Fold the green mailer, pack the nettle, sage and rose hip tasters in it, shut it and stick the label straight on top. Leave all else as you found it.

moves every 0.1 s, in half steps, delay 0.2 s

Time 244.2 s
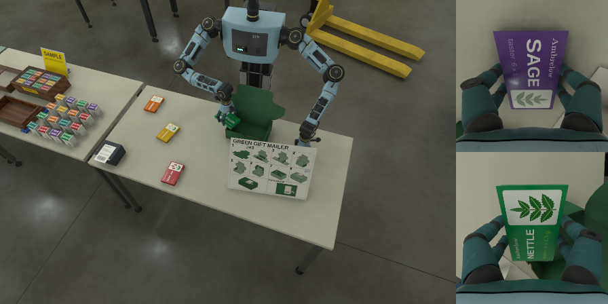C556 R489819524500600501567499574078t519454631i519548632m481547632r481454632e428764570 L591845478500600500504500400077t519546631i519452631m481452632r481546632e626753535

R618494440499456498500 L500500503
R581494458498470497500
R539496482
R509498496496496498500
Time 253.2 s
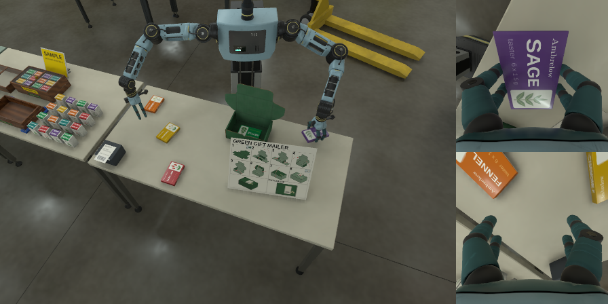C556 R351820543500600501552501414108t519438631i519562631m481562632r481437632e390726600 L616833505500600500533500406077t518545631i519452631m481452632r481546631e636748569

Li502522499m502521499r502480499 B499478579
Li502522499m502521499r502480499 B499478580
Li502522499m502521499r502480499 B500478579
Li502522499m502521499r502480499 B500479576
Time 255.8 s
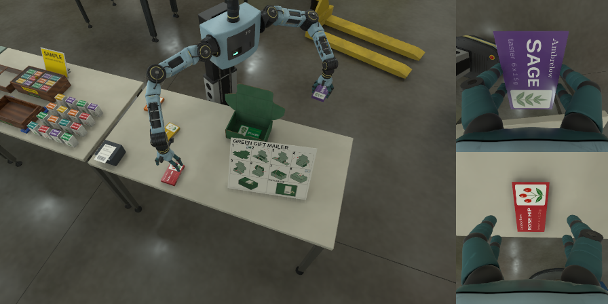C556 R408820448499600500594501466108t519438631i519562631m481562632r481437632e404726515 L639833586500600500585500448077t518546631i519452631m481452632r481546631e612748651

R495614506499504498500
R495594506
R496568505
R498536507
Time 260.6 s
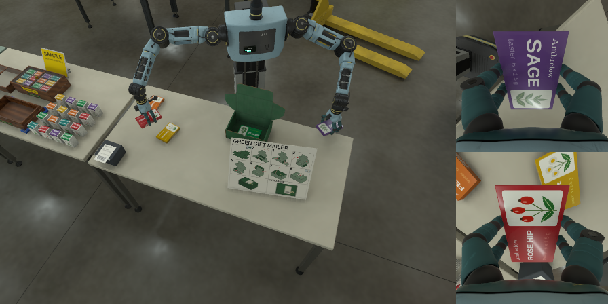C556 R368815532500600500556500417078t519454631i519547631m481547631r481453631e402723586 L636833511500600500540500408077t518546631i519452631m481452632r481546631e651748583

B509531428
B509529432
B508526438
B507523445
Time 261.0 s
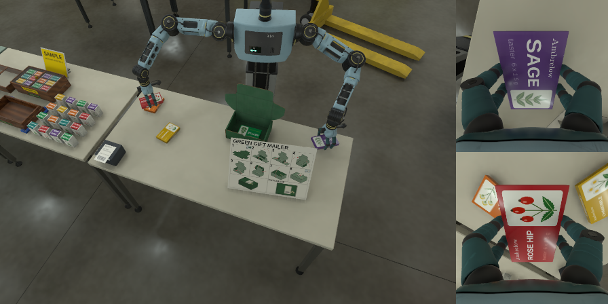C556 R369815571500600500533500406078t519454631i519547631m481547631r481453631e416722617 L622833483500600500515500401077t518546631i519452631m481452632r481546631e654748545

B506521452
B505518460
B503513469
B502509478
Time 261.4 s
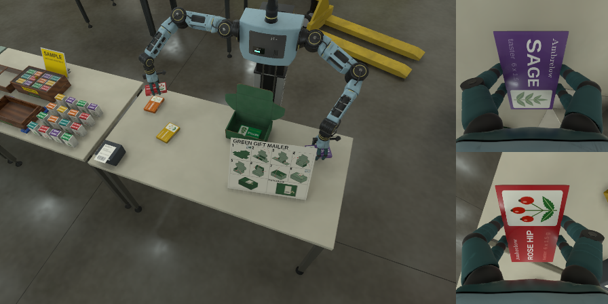C556 R372815591500600500520500402078t519454631i519547631m481547631r481453631e425722629 L612833469500600500502500400077t518546631i519452631m481452632r481546631e652748529

B502506487
hold
hold
hold
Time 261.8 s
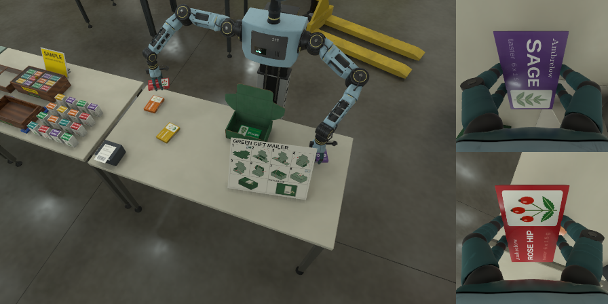C556 R375815600500600500514500401078t519454631i519547631m481547631r481453631e431722636 L607833464500600500496500400077t518546631i519452631m481452632r481546631e650748519

hold
hold
hold
R532498476500470500500 L456490518501504502500
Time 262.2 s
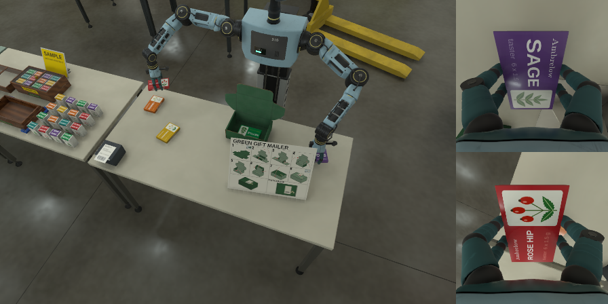C556 R375815600500600500514500401078t519454631i519547631m481547631r481453631e431722636 L607833464500600500496500400077t518546631i519452631m481452632r481546631e650748519

R562498453500442500500 L411482538504508502500
R581498435500422500500 L376474552504512502500
R586498432500416500500 L369474555504512502500
R586498432499414498500 L369472555504514502500
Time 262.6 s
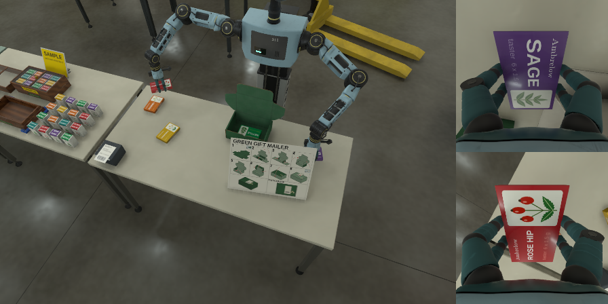C556 R381815594500600500535500406078t519454631i519547631m481547631r481453631e431721636 L597831468500600501493501400077t518546631i519452631m481452632r481546631e649748518

R588498430499414498500 L371474559504512502500
R588500430499416498500 L372474563504512502500
R588498430499416498500 L371474566504512502500e426520466
R589498432500416500500 L371474566503514500500
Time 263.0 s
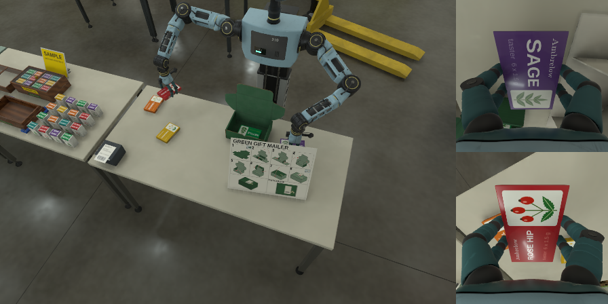C556 R396815582500600500577500436078t519454631i519547631m481547631r481453631e432720637 L574826478499600504485503401077t518546631i519452631m481452632r481546631e640753513

R589498432500416500500 L373476567501514502500
R588498430499416498500 L374476569501514502500
R588498430499416498500 L377478569498514501500
R588498430499416498500 L376480572497516500500
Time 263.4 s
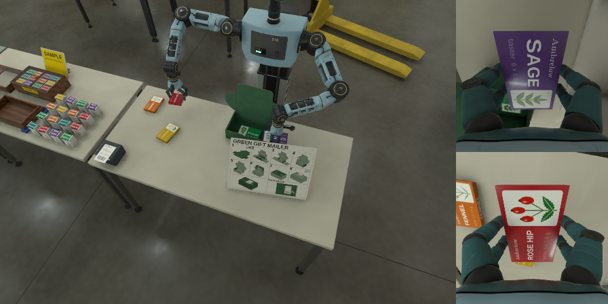C556 R411815569499600501599501483078t519454631i519547631m481547631r481453631e430723635 L551822490500600505477505403077t518546631i519452631m481452632r481546631e626756508

R588498430500416500500 L376484575496516501500
R588498430500416500500 L376486575493516500500
R588498430500416500500 L385488573493514500500t501485500i499521499m499521499r499480499
R589498432499416498500 L421490551494510502500
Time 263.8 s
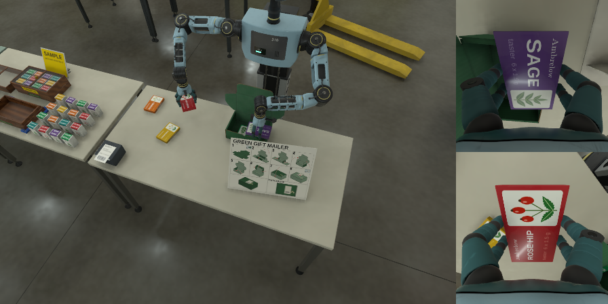C556 R426815556500600501594500535078t519454631i519547631m481547631r481453631e429732629 L528819502501600503468503405077t518546631i519452631m481452632r481546631e607760505

R589498432499416498500
R590498431497416500500
R586498434498420501500
R560498454498444501500
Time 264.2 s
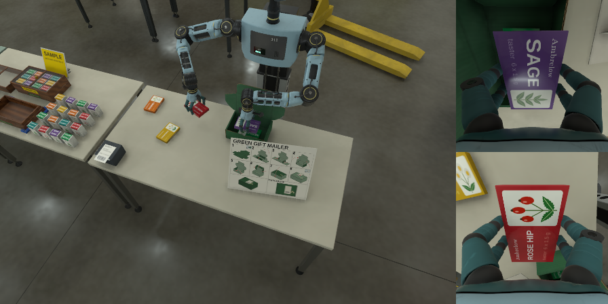C556 R441815544500600500564499577078t519454631i519547631m481547631r481453631e428744619 L515818510501600500463500407077t519545631i519452631m481452632r481546631e592761507

L501500502
hold
hold
hold
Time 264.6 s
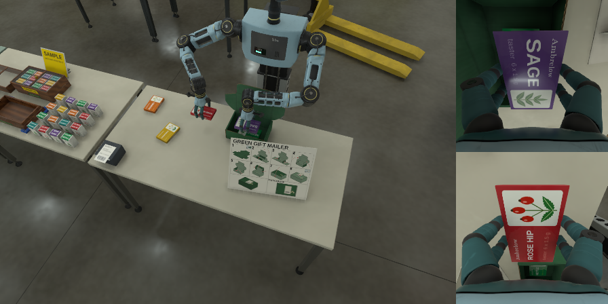C556 R450815536500600500537500593078t519454631i519547631m481547631r481453631e430752610 L515818510500600500463500407077t519545631i519452631m481452632r481546631e592761507

hold
hold
L504498499
hold
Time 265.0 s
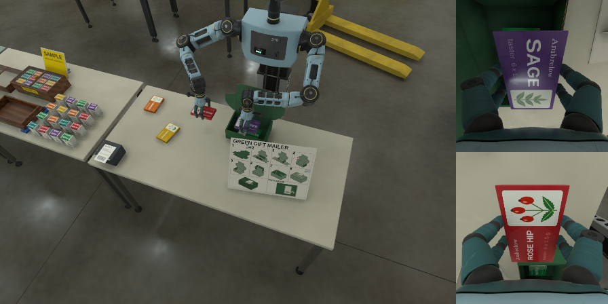C556 R450815536500600500537500593078t519454631i519547631m481547631r481453631e430752610 L515818510500600500463500407077t519545631i519452631m481452632r481546631e592761507

hold
hold
L512524516
L518552529
L519574531
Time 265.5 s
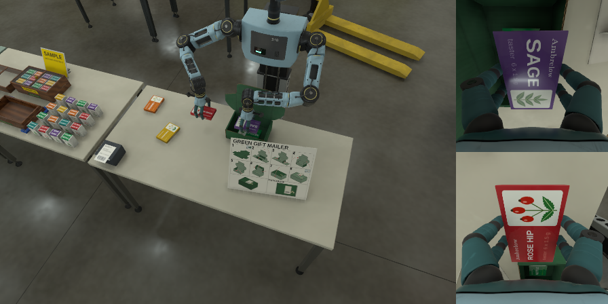C556 R450815536500600500537500593078t519454631i519547631m481547631r481453631e430752610 L515818510500600500463500407077t519545631i519452631m481452632r481546631e592761507

L513582523
L507576512
L505564506
L504548502
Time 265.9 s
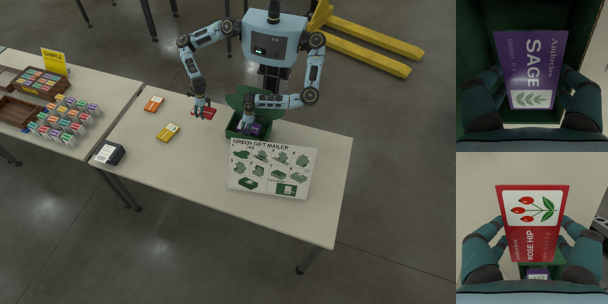C556 R450815536500600500537500593078t519454631i519547631m481547631r481453631e430752610 L518831515500600500463500407077t519545631i519452631m481452632r481546631e593765509

L504536502t500489500i500516500m500516500r500485500
L502520503t500496500i500505500m500505500r500495500
Lt500501500i500499500m500499500r500501500
Lt500503500i500497500m500497500r500503500
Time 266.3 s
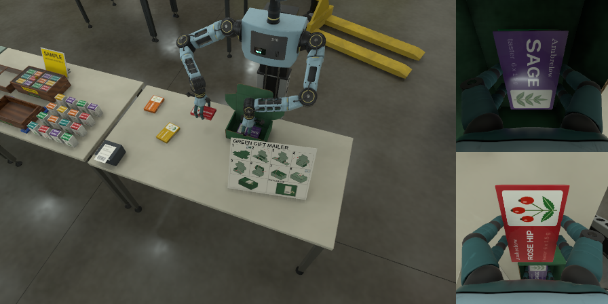C556 R450815536500600500537500593078t519454631i519547631m481547631r481453631e430752610 L518840515500600500463500407078t519545631i519451631m481452631r481546631e593769512

Lt500505500i500496500m500496500r500505500
Lt500509500i500493500m500493500r500508500
Lt500507500i500495500r500506500
Li500499500m500498500
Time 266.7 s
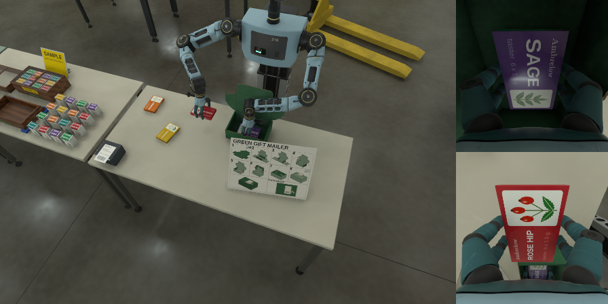C556 R450815536500600500537500593078t519454631i519547631m481547631r481453631e430752610 L518840515500600500463500407089t519552631i519446631m481447631r481552631e593769512

Lt500501500
hold
Lt500499500
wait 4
L501498502
hold
hold
hold
L501446502
L506396498e510460470
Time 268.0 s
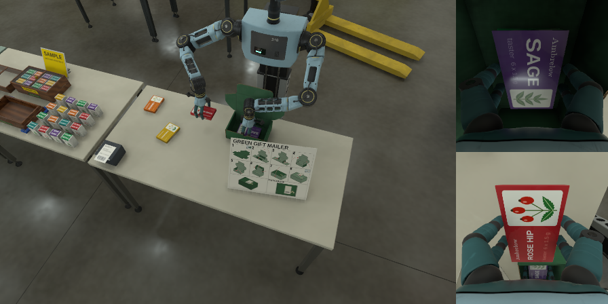C556 R450815536500600500537500593078t519454631i519547631m481547631r481453631e430752610 L518840515500600500463500407093t519555631i519445631m481445631r481555632e593769512

Re499496496 L523368485
R512498499 L550376469
R549500482 L581404451
R592502465 L606432434503498498500t500494500i500506500m500505500r500495500
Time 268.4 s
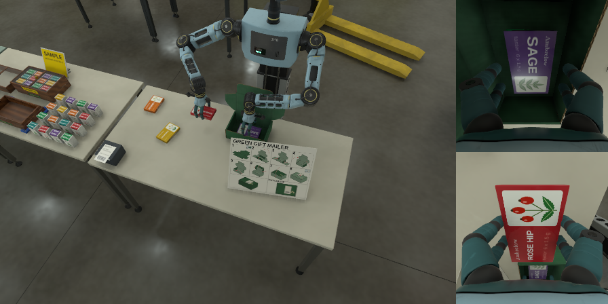C556 R450815536500600500537500593078t519454631i519547631m481547631r481453631e430752610 L519826514499600500463499407093t519555631i519445631m481445631r481555631e595764508

R623504451 L614442435517494499500t500488500i500512500m500511500r500489500
R633502446 L607436448534490502500t500488500i500512500m500511500r500489500
R634504448500498500500 L577428479554484501500t500488500i500512500m500511500r500489500
R632504449 L546424508568478503500t500488500i500512500m500511500r500489500
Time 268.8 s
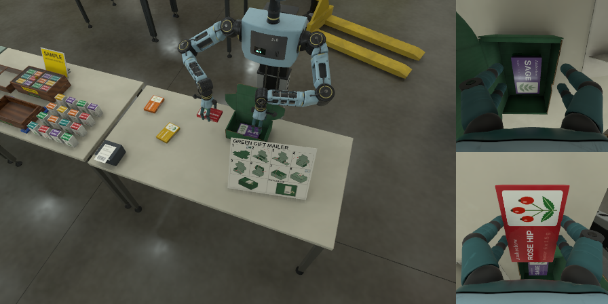C556 R465816530500600500537500593078t519454631i519547631m481547631r481453631e435760598 L537811503499600505465504406078t519546631i519452631m481451631r481549632e616755504

R632504449 L521422527579476505500t500488500i500512500m500511500r500489500
R632504449 L511424534582474505500t500488500i500512500m500511500r500489500
R632504449 L510430533582472502500t500495500i500512500m500512500r500488500
R626502451 L509440528577472499500t500495500i500505500m500511500r500489500
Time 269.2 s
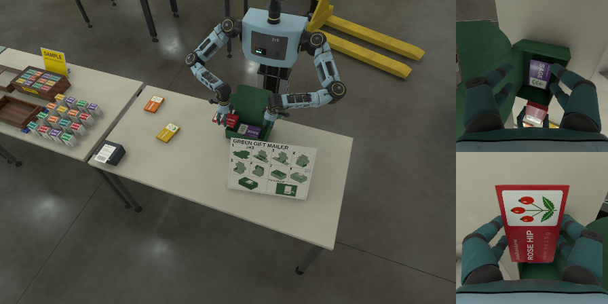C556 R486817521500600500537500593078t519454631i519547631m481547631r481453631e443766585 L544799504495592538475535410053t519533631i519464631m481462631r481538632e621754505

R588500467 L506460518555480496500t500496500i500505500m500506500r500494500
R545498486 L503480510529490498500t500497499i500504499m500503499r500497499
Lt500493498i500511497m500509497r500491497
Lt500499500i500501500m500501500r500499500
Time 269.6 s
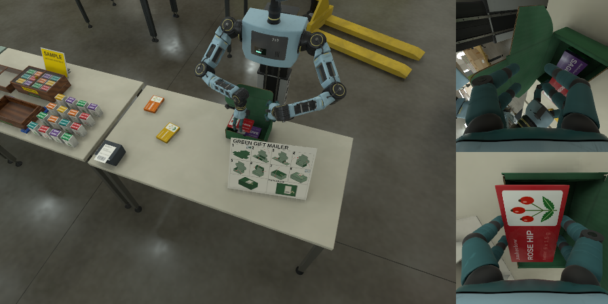C556 R507818512499600501537499593078t519454631i519547631m481547631r481453631e457770570 L546788510486568572488571431036t519526631i519474631m481474632r481526632e621756506

Lt500501501
Lr500503501
Lm500499500
R500500503
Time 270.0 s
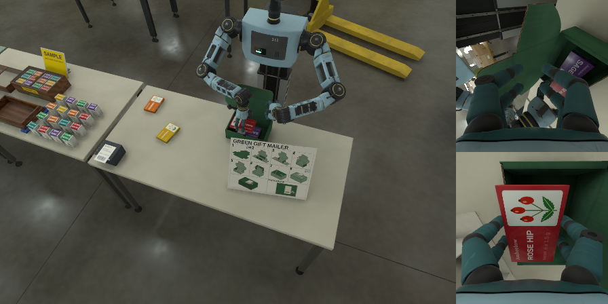C556 R509817512500600500537500593078t519454631i519547631m481547631r481453631e458770569 L545787510485564575489574434028t519523631i519478631m481477631r481523631e621757506

hold
hold
R506526521 L502472506524486492500
R512554539 L506446508549474482500
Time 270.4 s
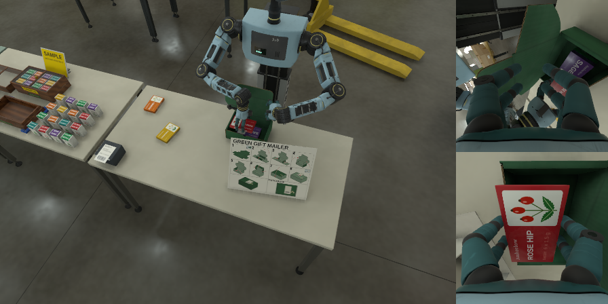C556 R509818512500600500537500593078t519454631i519547631m481547631r481453631e458770570 L546787510485564575489574434031t519524631i519476631m481476631r481524631e621757506

R512576539 L509430508567464476500e508504504
R509578528 L508432507571462474500e515504506
R504566515 L508442504572460472500e524508512
R502548509 L510450503571462471500
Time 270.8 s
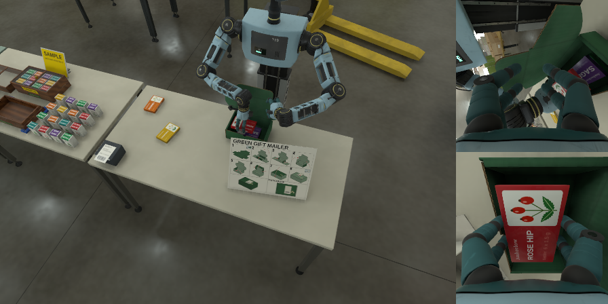C556 R510825516500600500537500593078t519454631i519547631m481547631r481453631e458773573 L546780511479548585503588452031t519524631i519476631m481476631r481524631e622757506

R501526504 L510460503571460468500
Rt500511500i500483500m500483500r500515500 L510470503571462468500
Rt500504500i500494500m500494500r500505500 L510482503570462466500
Rt500499500i500501500m500501500r500499500 L510492503570462466500e552530548
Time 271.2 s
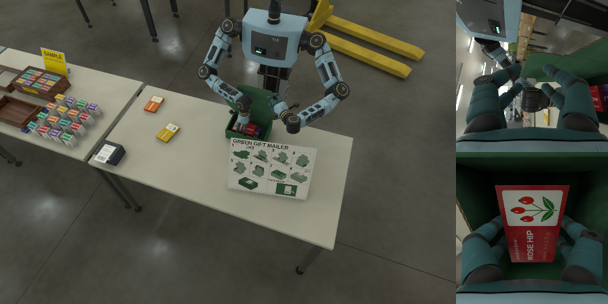C556 R511835518500600500537500593078t519454631i519547631m481547631r481453631e459776575 L547770511463515592527596495031t519524631i519476631m481476631r481524631e627759509

Rt500497500i500503500m500503500r500497500 L510502503572460465500e555540561
Rt500495500i500505500m500505500r500495500 L510508503570462464500e555544571
Rt500493500i500507500m500507500r500493500 L510512503569462465500e557536577
Ri500504500m500505500r500495500 L511516504569462465500e558526582
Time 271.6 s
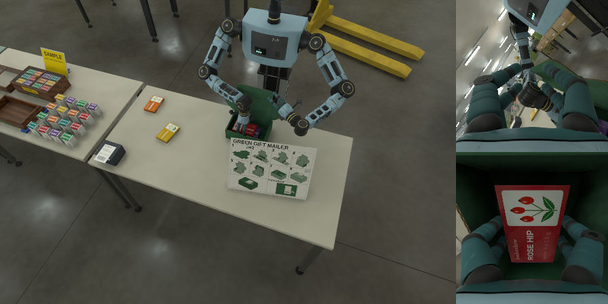C556 R511835518500600500537500593083t519451631i519550631m481550631r481451631e459776575 L548767511442488581541581542031t519524631i519476631m481476631r481524631e637763517

Rt500497500m500502500 L510516507568462463500e560514585
Rt499500500 L512518509569462462500e563502588
L513516510568462460500e564488587
L517514512565464460500e563474585
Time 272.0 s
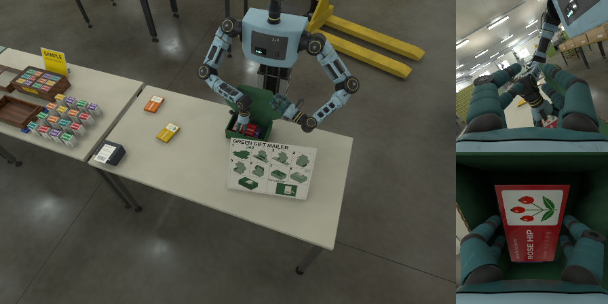C556 R511835518500600500537500593094t519445631i519555631m481555631r481445631e460776575 L550770511419474553541540582031t519524631i519476631m481476631r481524631e651768535

L524514522560468457500e565454581
L534516534549478455500e560440572
L544524554514502462500e541452554
L549532563481528475500e518482534
